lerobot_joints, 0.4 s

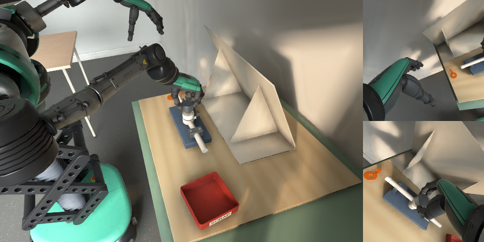R joints -43 104 52 118 71 -58 49, 516 -298 110, 0 0 -100, 100 -1 0, 30, tips 16 26 124, 25 70 125, 5 71 125, -10 41 58, -21 41 52. L joints 115 18 -78 98 71 -97 77, 496 -41 261, 0 0 -100, -100 0 0, 96, tips 15 12 123, 21 -106 124, 4 -106 125, -13 -107 122, -28 -104 102. Torso joints 218. Camera 269 -786 533, 31 67 -67, 89 -46 -5
{"right_j1.pos": -42.6, "right_j2.pos": 104.4, "right_j3.pos": 51.7, "right_j4.pos": 118.5, "right_j5.pos": 70.6, "right_j6.pos": -58.1, "right_j7.pos": 48.9, "right_grip.pos": 31, "right_thumb_x.pos": 15.5, "right_thumb_y.pos": 25.6, "right_thumb_z.pos": 123.8, "right_index_x.pos": 25.0, "right_index_y.pos": 69.5, "right_index_z.pos": 125.4, "right_middle_x.pos": 5.0, "right_middle_y.pos": 71.0, "right_middle_z.pos": 125.1, "right_ring_x.pos": -9.5, "right_ring_y.pos": 40.7, "right_ring_z.pos": 57.7, "right_little_x.pos": -21.4, "right_little_y.pos": 40.6, "right_little_z.pos": 52.0, "left_j1.pos": 115.1, "left_j2.pos": 18.3, "left_j3.pos": -78.4, "left_j4.pos": 98.1, "left_j5.pos": 71.1, "left_j6.pos": -97.3, "left_j7.pos": 76.7, "left_grip.pos": 100, "left_thumb_x.pos": 15.1, "left_thumb_y.pos": 12.0, "left_thumb_z.pos": 123.1, "left_index_x.pos": 21.1, "left_index_y.pos": -105.7, "left_index_z.pos": 124.2, "left_middle_x.pos": 4.0, "left_middle_y.pos": -106.2, "left_middle_z.pos": 125.3, "left_ring_x.pos": -12.5, "left_ring_y.pos": -106.9, "left_ring_z.pos": 121.6, "left_little_x.pos": -28.1, "left_little_y.pos": -104.4, "left_little_z.pos": 102.2, "t1.pos": 217.8}

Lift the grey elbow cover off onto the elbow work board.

{"right_j1.pos": -36.1, "right_j2.pos": 92.3, "right_j3.pos": 52.4, "right_j4.pos": 123.9, "right_j5.pos": 71.1, "right_j6.pos": -67.1, "right_j7.pos": 43.3, "right_grip.pos": 15, "right_thumb_x.pos": 19.0, "right_thumb_y.pos": 57.9, "right_thumb_z.pos": 111.6, "right_index_x.pos": 21.0, "right_index_y.pos": 51.5, "right_index_z.pos": 119.4, "right_middle_x.pos": 5.2, "right_middle_y.pos": 52.4, "right_middle_z.pos": 117.9, "right_ring_x.pos": -10.5, "right_ring_y.pos": 41.6, "right_ring_z.pos": 56.9, "right_little_x.pos": -21.2, "right_little_y.pos": 41.0, "right_little_z.pos": 51.6, "left_j1.pos": 115.2, "left_j2.pos": 18.2, "left_j3.pos": -78.4, "left_j4.pos": 98.1, "left_j5.pos": 71.1, "left_j6.pos": -97.3, "left_j7.pos": 76.7, "left_grip.pos": 100, "left_thumb_x.pos": 15.1, "left_thumb_y.pos": 12.0, "left_thumb_z.pos": 123.1, "left_index_x.pos": 21.1, "left_index_y.pos": -105.7, "left_index_z.pos": 124.2, "left_middle_x.pos": 4.0, "left_middle_y.pos": -106.2, "left_middle_z.pos": 125.3, "left_ring_x.pos": -12.5, "left_ring_y.pos": -106.9, "left_ring_z.pos": 121.6, "left_little_x.pos": -28.1, "left_little_y.pos": -104.4, "left_little_z.pos": 102.2, "t1.pos": 217.8}
